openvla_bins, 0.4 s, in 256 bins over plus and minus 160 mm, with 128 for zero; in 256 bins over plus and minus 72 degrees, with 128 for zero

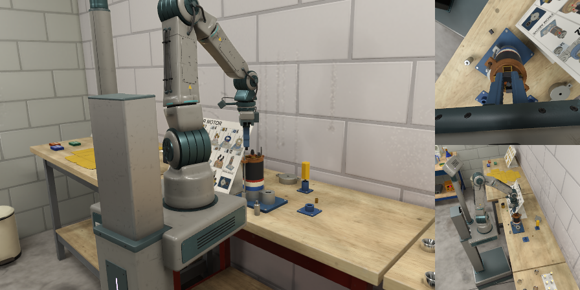R 105 -7 1256, 3 97 22, 1 -22 97, 12. Base. Camera 500, -3 -97 -22

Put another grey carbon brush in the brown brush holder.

129 137 130 128 128 128 0 128 128 128
